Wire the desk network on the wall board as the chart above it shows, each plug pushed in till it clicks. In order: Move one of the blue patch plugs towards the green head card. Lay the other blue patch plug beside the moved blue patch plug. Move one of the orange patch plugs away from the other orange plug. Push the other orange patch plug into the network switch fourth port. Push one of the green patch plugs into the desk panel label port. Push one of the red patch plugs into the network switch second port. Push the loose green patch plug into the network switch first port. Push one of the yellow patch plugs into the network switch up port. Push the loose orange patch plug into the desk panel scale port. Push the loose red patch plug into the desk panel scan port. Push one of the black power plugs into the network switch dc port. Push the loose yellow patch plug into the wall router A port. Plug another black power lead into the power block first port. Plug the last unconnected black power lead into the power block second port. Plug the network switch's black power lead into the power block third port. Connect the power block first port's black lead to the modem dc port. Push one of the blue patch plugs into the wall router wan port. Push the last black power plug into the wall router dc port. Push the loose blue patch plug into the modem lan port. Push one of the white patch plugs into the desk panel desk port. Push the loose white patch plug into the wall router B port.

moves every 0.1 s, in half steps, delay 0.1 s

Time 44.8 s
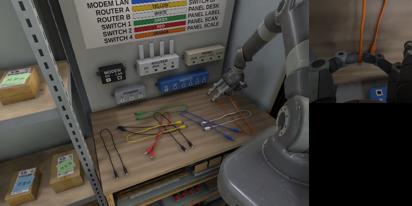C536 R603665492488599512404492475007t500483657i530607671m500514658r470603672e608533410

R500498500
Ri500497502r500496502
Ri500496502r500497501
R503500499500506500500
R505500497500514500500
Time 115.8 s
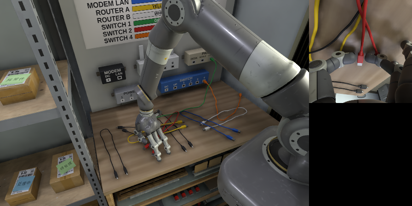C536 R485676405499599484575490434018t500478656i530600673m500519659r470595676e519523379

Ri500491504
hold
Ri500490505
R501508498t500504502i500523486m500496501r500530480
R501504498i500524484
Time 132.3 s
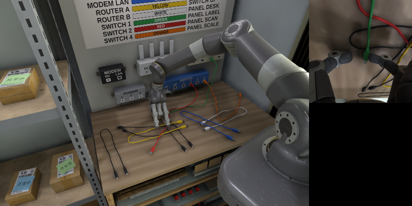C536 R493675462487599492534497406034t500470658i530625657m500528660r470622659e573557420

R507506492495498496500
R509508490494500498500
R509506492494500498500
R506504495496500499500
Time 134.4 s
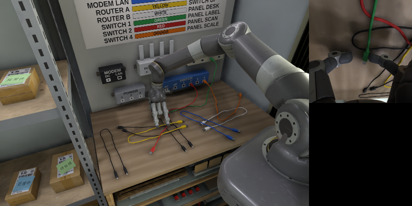C536 R493675463489599490535495406034t500470658i530625657m500528660r470622659e571559420

hold
R499498504
R498498508
R497500510
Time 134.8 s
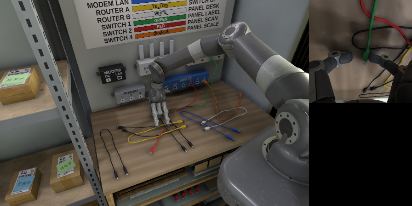C536 R493675463489599490535495406034t500470658i530625657m500528660r470622659e571559420

R497500510
hold
hold
hold
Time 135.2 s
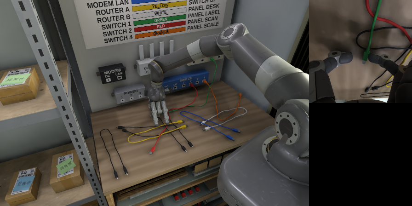C536 R492675465489599490535495406034t500470658i530625657m500528660r470622659e570560420

hold
hold
R499498502
R497496503
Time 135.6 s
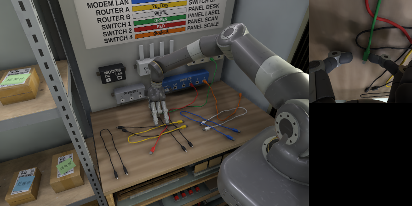C536 R492675465489599490535495406034t500470658i530625657m500528660r470622659e570560420

R497494503
R499494504
R498496506
R498498506
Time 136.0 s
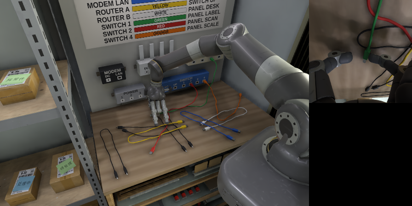C536 R492674466489599490535495406034t500470658i530625657m500528660r470622659e569560420

R499500504
hold
hold
Rt500504500m500496500r500503497
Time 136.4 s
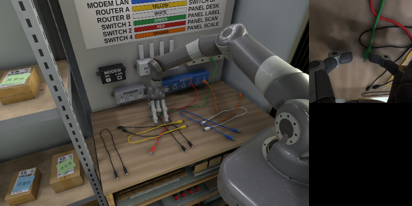C536 R491674467489599490535495406034t500470658i530625657m500528660r470622659e569560420

Rt500511500m500489500
Rt500504499i500498501m500494498r500501499
Rt500502499i500497502m500496498r500501499
Rt500502499i500496504m500497498r500500499
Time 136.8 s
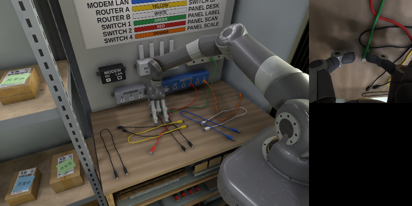C536 R491674467489599490535495406020t500477658i530624658m500520660r470621660e569560420

Rt500503499i500495504m500496499r500500499
Rt500503501i500503498m500498502r500505495
Rt500504501m500498502
Rt500506498i500501499m500491497r500506495
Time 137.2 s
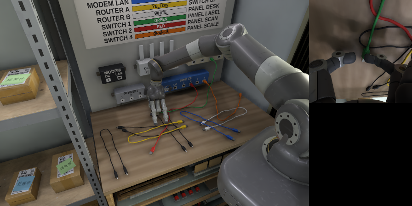C536 R491674467489599490535495406016t500479657i530620661m500517658r470617664e569560420

Rt500514492i500496504m500479487r500502499
Rt500516491i500492507m500476485r500497503
R500502500t500497502i500505496m500508505r500505496
R502504501t500494504r500506495
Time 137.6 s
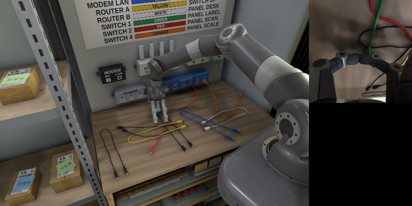C536 R491674467489599490535495406000t500487654i530619662m500506653r470619662e569560420

Rr500505496
Rr500504496
Rm500503502
Rr500503497
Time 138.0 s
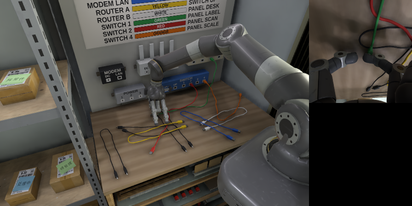C536 R492674467489599490535495406010t500482657i530624657m500515659r470623659e569560420

Rt500496501m500506502r500505496
R500498500m500508502
R501494498t500496500m500508501r500502498
R504494489m500506501
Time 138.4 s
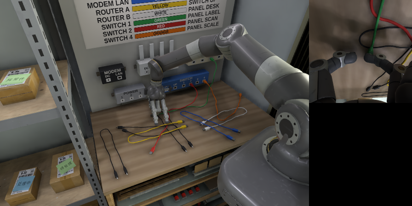C536 R492674467489599490535495406016t500479658i530625657m500519660r470624657e569560420

R508496480498500499500m500501500
R511498478496500499500m500498499
R510502480494500498500
R506508487
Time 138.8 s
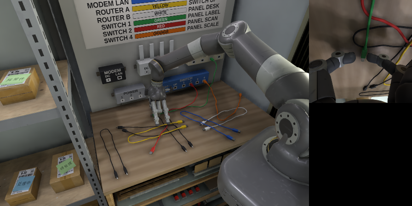C536 R493673463489599489535493407023t500477657i530625657m500523661r470625657e571558420

R501514496m500499500
R500516500e501516503
R500514500
R500510500
